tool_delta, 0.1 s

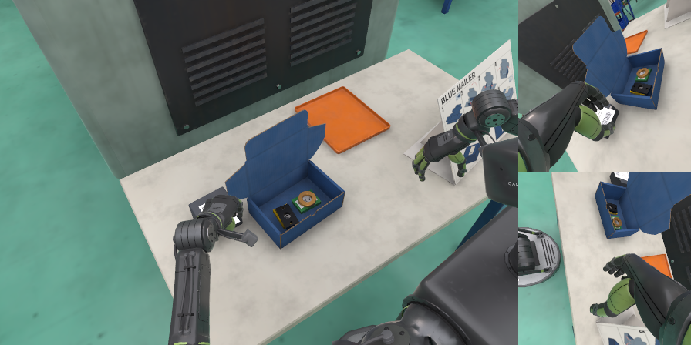R 432 795 625, 31 95 -6, -93 31 20, 76, tips 15 3 124, 21 94 126, 4 95 125, -12 94 122, -27 87 110. L -109 802 499, 9 98 18, -20 20 -96, 36, tips 15 -21 124, 21 -72 125, 4 -72 125, -12 -72 122, -27 -74 109. Base. Camera 989, -5 77 63, 100 6 0

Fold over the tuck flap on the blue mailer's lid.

R507539473490503508484t500507500i500489500m500488500r500489500l500499500 L492489495504511490501t500500500i500500500m500500500r500500500l500500500 B500500500
